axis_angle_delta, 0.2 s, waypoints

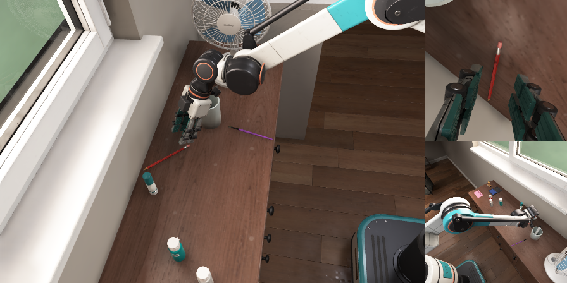R 910 -54 94, 38 23 -90, -64 77 -7, 43. Camera 608 589 931, 19 -58 -79, -98 -19 -9

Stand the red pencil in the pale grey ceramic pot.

position: 0.8 0.2 -2.0; rotation: -0.46 0.46 0.76 3.7
